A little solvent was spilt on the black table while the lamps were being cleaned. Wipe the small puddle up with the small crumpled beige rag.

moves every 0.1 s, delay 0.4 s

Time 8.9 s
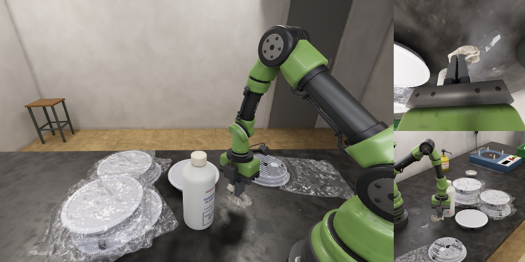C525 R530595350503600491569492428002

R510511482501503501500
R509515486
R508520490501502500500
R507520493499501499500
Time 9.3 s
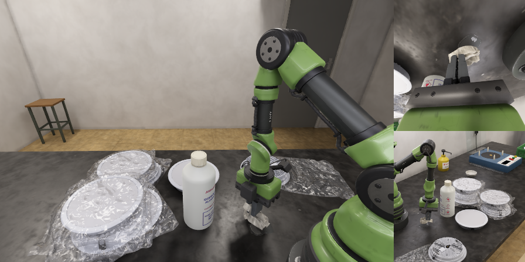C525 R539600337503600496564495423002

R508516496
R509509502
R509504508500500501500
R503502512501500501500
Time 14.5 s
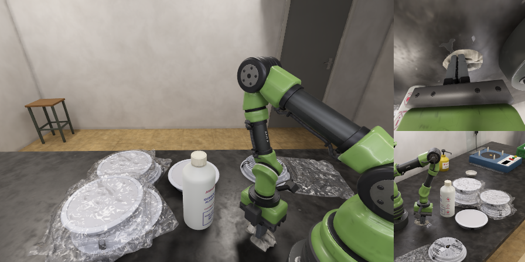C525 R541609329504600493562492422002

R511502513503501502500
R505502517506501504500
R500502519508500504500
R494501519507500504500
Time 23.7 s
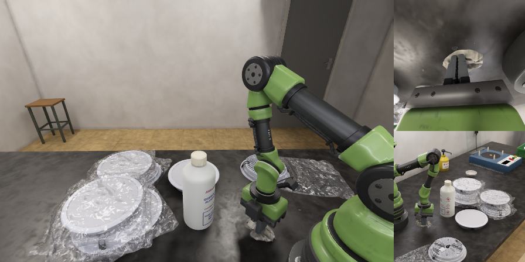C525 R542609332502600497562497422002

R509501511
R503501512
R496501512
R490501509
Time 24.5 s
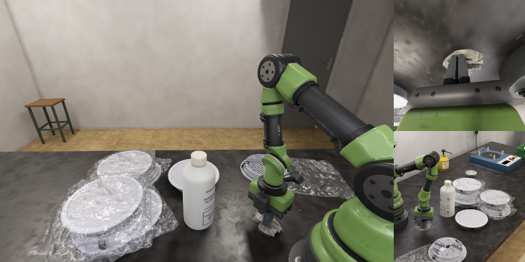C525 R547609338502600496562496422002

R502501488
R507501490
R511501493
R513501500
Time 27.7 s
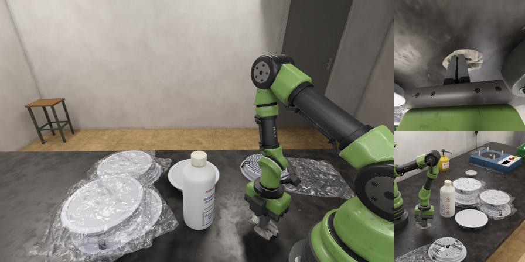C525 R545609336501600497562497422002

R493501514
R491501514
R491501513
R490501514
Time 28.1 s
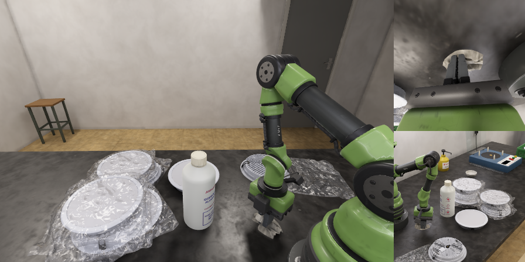C525 R547609338502600496562496421002

R491501514
R491501514
R491501514
R491501514
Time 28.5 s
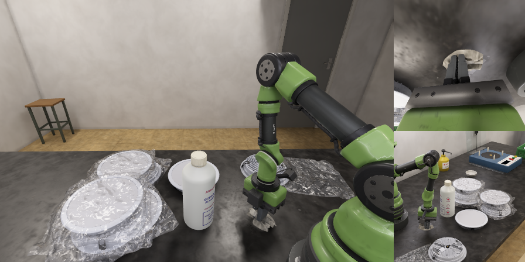C525 R544609342502600496562496422002

R491501514
R492501514
R492501514
R493501514
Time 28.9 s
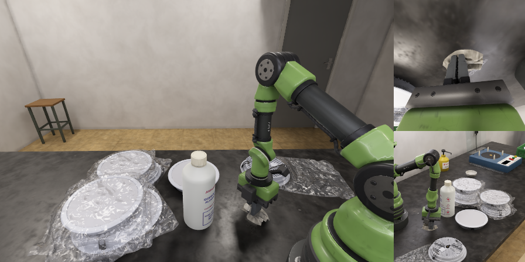C525 R541609346502600496562496422002

R493501512
R495501508
hold
hold
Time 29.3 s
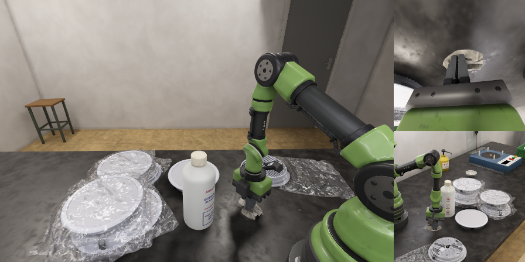C525 R539609351502600496562496422002

hold
R499501501500500501538
hold
hold
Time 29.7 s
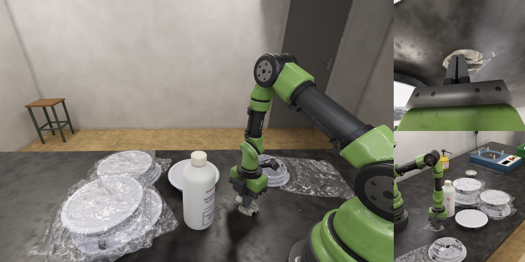C525 R537609353502600497562496422002

hold
R500499501
R500495501
R500486501500500499500
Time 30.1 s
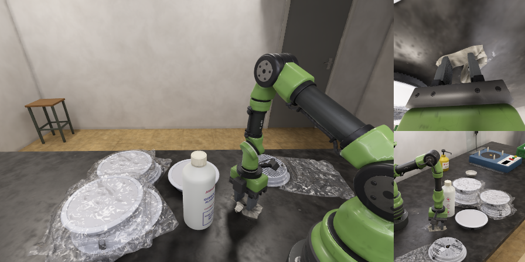C525 R537609353501600497562497422040

R500475500
R500464500
R500455500
R500452500
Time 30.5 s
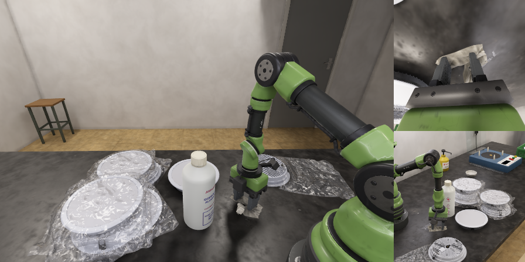C525 R537608353501600497562497422040

R500455500
R500465500
R500475500
R500485500
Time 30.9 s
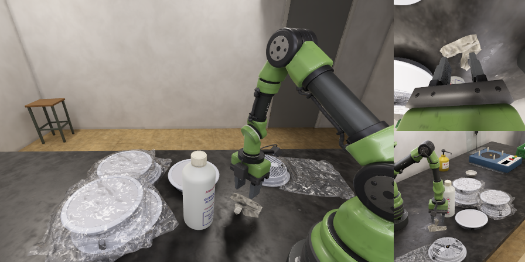C525 R537595354502600497562497422040

hold
hold
hold
hold
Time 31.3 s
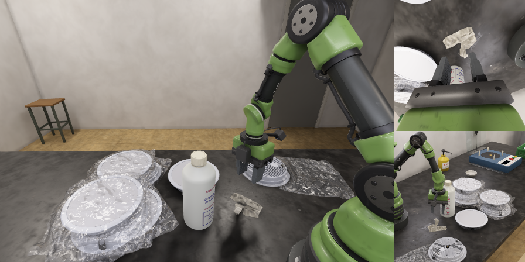C525 R537583354502600497562496422040

hold
hold
hold
hold
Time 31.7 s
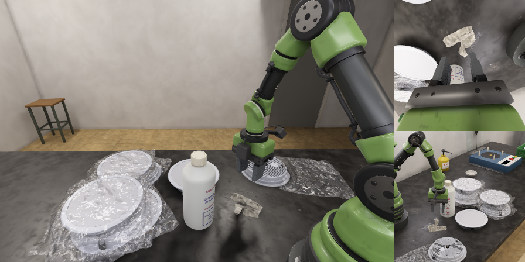C525 R537582354502600497562496422040

hold
hold
hold
hold
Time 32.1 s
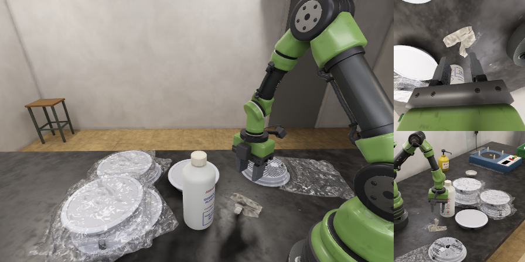C525 R537582354502600497562496422040

hold
hold
hold
hold
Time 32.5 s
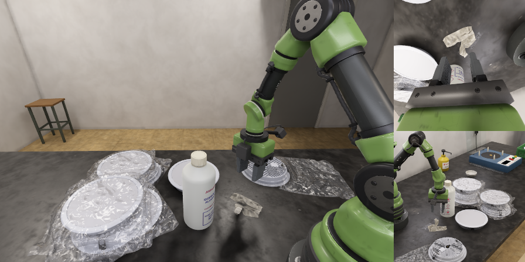C525 R537582354502600497562496422040

hold
hold
hold
hold
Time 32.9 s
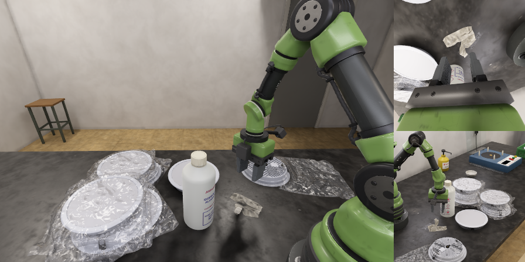C525 R537582354502600497562496422040

done
